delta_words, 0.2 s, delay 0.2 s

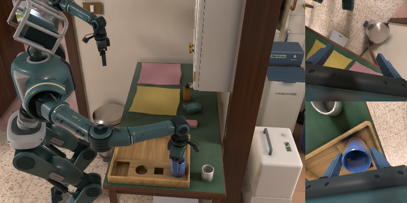R 89 1034 979, 0 100 0, -36 0 -93, 70. L -291 887 1635, 0 100 0, -25 0 97, 110. Base. Camera 1116, -1 59 81, 100 2 0

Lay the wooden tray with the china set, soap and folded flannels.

R left 1 up 51 away 13 ccw 1 tipright 1 L right 0 B500500500
